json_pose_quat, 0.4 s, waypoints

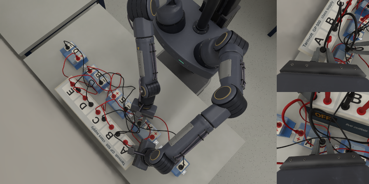R 566 147 75, 45 22 -87, 43 -90 0, 20. L 682 229 130, 21 -46 -86, -91 -42 1, 21. Base. Camera 690 268 1131, -20 -21 -96, -73 68 0
{"right": {"position": [0.566, 0.147, 0.075], "rotation": [0.059, -0.942, -0.212, -0.253], "gripper": 0.020}, "left": {"position": [0.682, 0.229, 0.130], "rotation": [0.144, 0.814, -0.518, 0.220], "gripper": 0.021}, "base": [0.000, 0.000, 0.000]}

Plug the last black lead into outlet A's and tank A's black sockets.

{"right": {"position": [0.564, 0.147, 0.077], "rotation": [0.058, -0.943, -0.212, -0.251], "gripper": 0.021}, "left": {"position": [0.681, 0.228, 0.134], "rotation": [0.143, 0.814, -0.518, 0.219]}}
